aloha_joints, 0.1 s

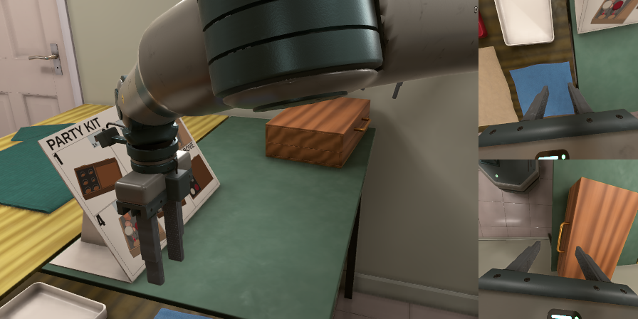R joints 70 105 -83 126 82 -67 -64, 362 -577 205, 19 -1 -98, 98 -7 19, 90. L joints 99 58 -118 104 90 -69 46, 568 394 152, 0 0 -100, 2 -100 0, 50. Torso joints 793. Base. Camera 241 854 558, 37 -84 -39, -92 -39 -3
[1.730, 1.020, -2.064, 1.814, 1.563, -1.206, 0.797, 0.39, 1.219, 1.838, -1.456, 2.193, 1.431, -1.163, -1.111, 0.71, 0.793, 0.000, 0.000, 0.000]

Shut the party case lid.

[1.726, 1.019, -2.065, 1.812, 1.561, -1.202, 0.797, 0.39, 1.240, 1.840, -1.453, 2.192, 1.448, -1.192, -1.119, 0.71, 0.795, 0.000, 0.000, 0.000]
